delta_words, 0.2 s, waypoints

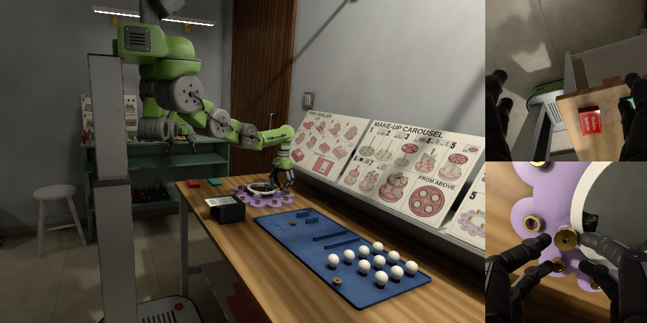R 205 475 1385, 0 100 0, -81 0 59, 30, tips 19 -23 147, 18 23 147, -18 23 147, -18 -23 147. L -337 389 1698, 0 100 0, 99 0 11, 126, tips 18 74 147, 18 -74 147, -18 -74 147, -18 74 147. Base. Camera 539, 1 25 97, 100 -4 0

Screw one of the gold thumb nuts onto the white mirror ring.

R left 9 away 2 ccw 30 open 1t500499500i500501500m500500500r500500500 L right 0 tipaway 0 B500500500
